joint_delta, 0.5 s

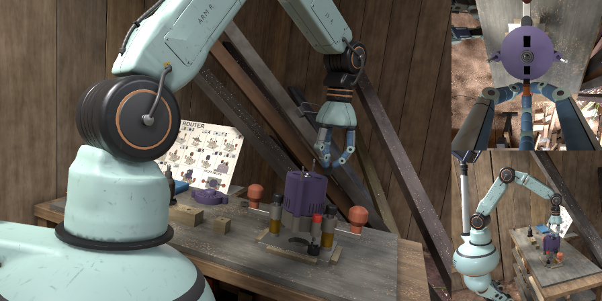R joints 43 25 92 6 57 1, 373 -356 258, 0 0 -100, 67 -74 0, 10, tips 0 -14 146, 12 6 146, -10 6 146. Torso joints 277. Base. Camera -511 -214 422, 97 13 -18, 15 -98 9

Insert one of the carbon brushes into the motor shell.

R490509489521529522490t500510495i493492495m504497498
